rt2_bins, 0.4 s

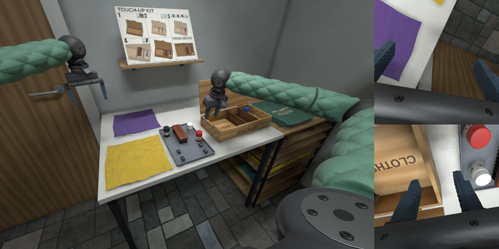R 629 -559 132, 20 -3 -98, 16 99 0, 46. L 904 -66 247, 0 0 -100, 0 100 0, 110. Base. Head -35 32. Camera 135 -57 521, 69 -48 -54, -57 -82 0

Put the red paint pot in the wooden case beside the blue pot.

0 124 179 109 128 128 128 149 128 128 128 128 128 128 0 128 128 128 128 128
